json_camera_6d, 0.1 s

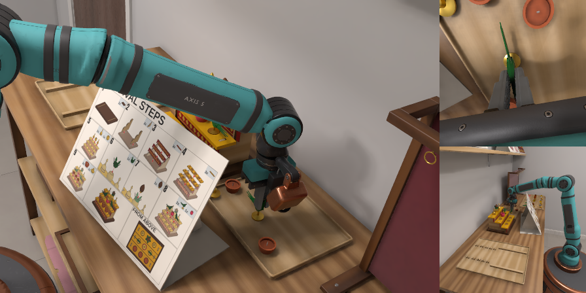R 98 130 1072, -10 80 59, 91 -17 39, 9. Base. Camera 1543, 10 -80 -59
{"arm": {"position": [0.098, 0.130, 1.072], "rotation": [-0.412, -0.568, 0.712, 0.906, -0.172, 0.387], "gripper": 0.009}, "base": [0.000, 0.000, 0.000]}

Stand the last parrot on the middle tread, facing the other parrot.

{"arm": {"position": [0.099, 0.124, 1.069], "rotation": [-0.412, -0.568, 0.713, 0.906, -0.172, 0.387], "gripper": 0.000}, "base": [0.000, 0.000, 0.000]}
